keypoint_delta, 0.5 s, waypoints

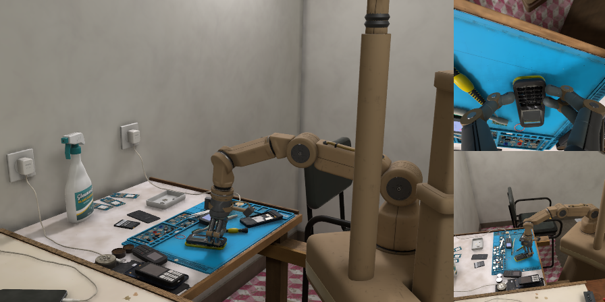R -29 595 1285, -9 100 1, -28 -1 -96, 39, tips 0 -27 108, 10 27 109, -10 25 109. Camera 614, 0 26 97, 100 1 0

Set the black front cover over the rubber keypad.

R500504500497499485505499513t500507498i500495498m500495498
